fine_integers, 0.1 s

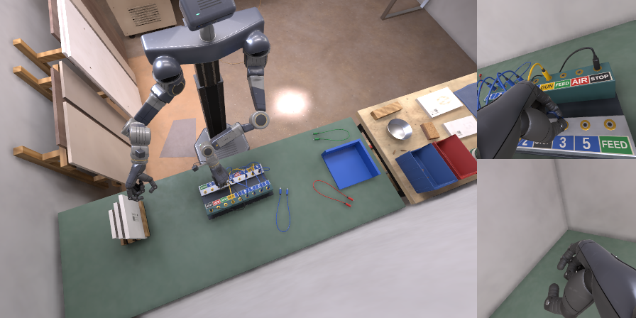R 553 -431 1279, 73 22 -64, 29 -96 0, 14, tips 17 26 106, 17 68 107, 7 43 74, -10 41 66, -21 39 60. L 519 -157 941, 18 -18 -97, -91 -41 -9, 0, tips 18 -39 124, 17 -58 126, 7 -44 67, -10 -42 60, -21 -41 54. Base. Camera 821 -166 2131, -32 13 -94, 35 94 1
55250,-43097,127924,-27095,-4090,-12641,1440,1720,2616,10616,1724,6776,10727,666,4336,7407,-980,4061,6643,-2107,3933,5960,51917,-15663,94067,25660,-16685,3862,0,1757,-3950,12353,1662,-5784,12554,676,-4352,6717,-982,-4191,5953,-2121,-4053,5392,0,0,0

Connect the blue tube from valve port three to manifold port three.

55466,-43140,127816,-27102,-4082,-12607,1473,1722,2563,10607,1771,6777,10699,666,4376,7336,-982,4060,6643,-2083,3935,5973,51601,-15424,92521,25681,-16671,3536,0,1585,-4535,12182,1743,-4979,12325,673,-4407,6670,-990,-4191,5956,-2079,-4055,5399,9,24,-2
